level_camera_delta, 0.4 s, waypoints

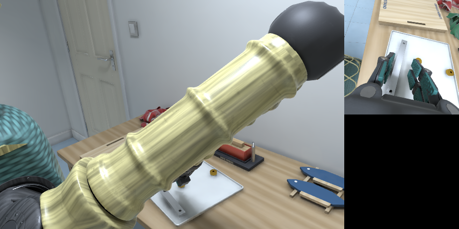R -60 629 843, -30 78 56, 88 0 47, 44. Base. Camera 730, -4 41 91, 100 9 0

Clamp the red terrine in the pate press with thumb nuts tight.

R496506496500500500500 B500500500
